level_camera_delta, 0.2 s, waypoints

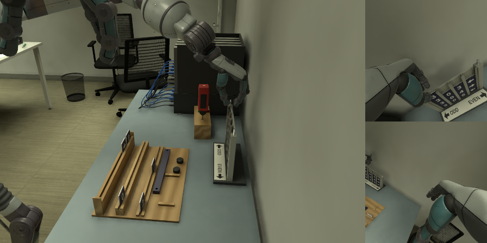R -170 94 397, 0 100 0, 100 0 -8, 119, tips 21 -14 152, 30 130 154, 6 130 155. L 176 427 956, 3 100 2, -99 3 11, 14, tips 21 -41 153, 30 -75 155, 5 -75 155. Base. Camera 1433, 0 47 88, 100 0 0

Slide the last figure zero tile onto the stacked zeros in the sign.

R500500500t500500500i500500500m500500500 L489484492500510500501t500500500i500500500m500500500 B500500500
